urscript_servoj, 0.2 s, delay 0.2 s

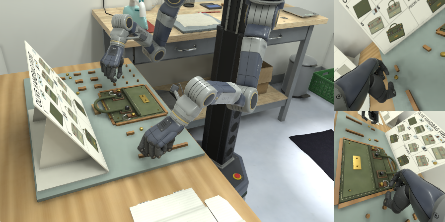R joints 57 22 -56 116 33 -90 -14, 441 -184 59, 0 0 -100, 88 48 1, 6, tips 18 32 107, 18 62 108, 7 43 73, -10 41 64, -22 40 58. L joints 23 37 -17 78 27 -77 -23, 608 241 33, 3 -1 -100, -94 34 -3, 12, tips 18 -28 106, 17 -66 108, 6 -44 74, -9 -40 66, -21 -39 59. Torso joints 554. Base. Camera 1077 735 640, -60 -58 -55, -72 70 4
servoj([0.9996, 0.3817, -0.9848, 2.0320, 0.5806, -1.5792, -0.2412]) # right
rq_move(239) # right
set_thumb([0.018, 0.032, 0.107]) # right
set_index([0.018, 0.062, 0.108]) # right
set_middle([0.007, 0.043, 0.073]) # right
set_ring([-0.010, 0.041, 0.064]) # right
set_little([-0.022, 0.040, 0.058]) # right
servoj([0.4023, 0.6449, -0.3045, 1.3541, 0.4713, -1.3443, -0.4040]) # left
rq_move(224) # left
set_thumb([0.018, -0.028, 0.106]) # left
set_index([0.017, -0.066, 0.108]) # left
set_middle([0.006, -0.044, 0.074]) # left
set_ring([-0.009, -0.040, 0.066]) # left
set_little([-0.021, -0.039, 0.059]) # left
set_torso([0.554])
set_base([0.000, 0.000, 0.0000])

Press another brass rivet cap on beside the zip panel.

servoj([1.2252, 0.2916, -0.8759, 2.1249, 0.5698, -1.6947, -0.3346]) # right
set_thumb([0.018, 0.031, 0.106]) # right
set_index([0.017, 0.063, 0.108]) # right
set_middle([0.007, 0.043, 0.074]) # right
set_ring([-0.010, 0.040, 0.065]) # right
set_little([-0.021, 0.040, 0.059]) # right
servoj([0.4026, 0.6423, -0.3039, 1.3551, 0.4707, -1.3373, -0.4051]) # left
set_base([0.000, 0.000, -0.0002])
